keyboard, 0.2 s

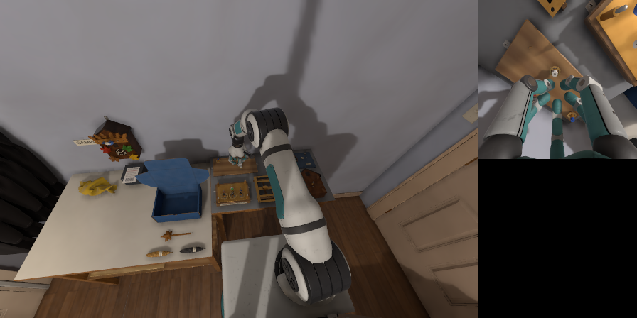R -5 864 670, 0 100 2, -100 0 6, 25, tips 0 -21 146, 20 -7 146, 12 16 147, -12 17 146, -20 -7 146. Base. Camera 1829, 0 78 62, 100 0 0

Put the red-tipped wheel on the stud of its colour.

> d7 f11 w37 i1 e2 x1
